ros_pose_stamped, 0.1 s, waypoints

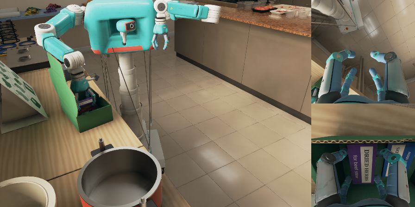R 572 -227 38, 1 1 -100, 95 -31 1, 87, tips 0 -52 123, 47 0 123, 0 49 123, -49 0 123. L 293 200 198, 2 -2 -100, -49 87 -3, 50, tips 0 32 123, 32 0 123, 0 -32 123, -32 0 123. Base. Camera 1631 -9 607, -86 11 -50, 14 99 -4
right_pose: {position: {x: 0.5720, y: -0.2265, z: 0.0381}, orientation: {x: -0.808, y: -0.589, z: -0.005, w: 0.000}}
right_gripper: {position: 0.0870}
right_thumb: {thumb_x: 0.0000, thumb_y: -0.0515, thumb_z: 0.1230}
right_index: {index_x: 0.0473, index_y: 0.0000, index_z: 0.1232}
right_middle: {middle_x: 0.0000, middle_y: 0.0489, middle_z: 0.1231}
right_ring: {ring_x: -0.0495, ring_y: 0.0000, ring_z: 0.1228}
left_pose: {position: {x: 0.2930, y: 0.1996, z: 0.1976}, orientation: {x: -0.254, y: 0.967, z: -0.013, w: 0.006}}
left_gripper: {position: 0.0503}
left_thumb: {thumb_x: 0.0000, thumb_y: 0.0319, thumb_z: 0.1232}
left_index: {index_x: 0.0319, index_y: 0.0000, index_z: 0.1229}
left_middle: {middle_x: 0.0000, middle_y: -0.0317, middle_z: 0.1230}
left_ring: {ring_x: -0.0316, ring_y: 0.0000, ring_z: 0.1230}
base: {forward: 0.0000, left: 0.0000, turn_left: 0.000}

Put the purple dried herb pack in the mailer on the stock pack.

right_pose: {position: {x: 0.5721, y: -0.2265, z: 0.0385}, orientation: {x: -0.808, y: -0.589, z: -0.005, w: 0.000}}
right_gripper: {position: 0.0872}
right_thumb: {thumb_x: 0.0000, thumb_y: -0.0501, thumb_z: 0.1230}
right_index: {index_x: 0.0497, index_y: 0.0000, index_z: 0.1232}
right_middle: {middle_x: 0.0000, middle_y: 0.0487, middle_z: 0.1231}
right_ring: {ring_x: -0.0500, ring_y: 0.0000, ring_z: 0.1228}
left_pose: {position: {x: 0.2925, y: 0.1996, z: 0.1977}, orientation: {x: -0.254, y: 0.967, z: -0.014, w: 0.005}}
left_gripper: {position: 0.0516}
left_thumb: {thumb_x: 0.0000, thumb_y: 0.0320, thumb_z: 0.1232}
left_index: {index_x: 0.0324, index_y: 0.0000, index_z: 0.1235}
left_middle: {middle_x: 0.0000, middle_y: -0.0318, middle_z: 0.1230}
left_ring: {ring_x: -0.0317, ring_y: 0.0000, ring_z: 0.1229}
base: {forward: -0.0005, left: 0.0000, turn_left: -0.001}
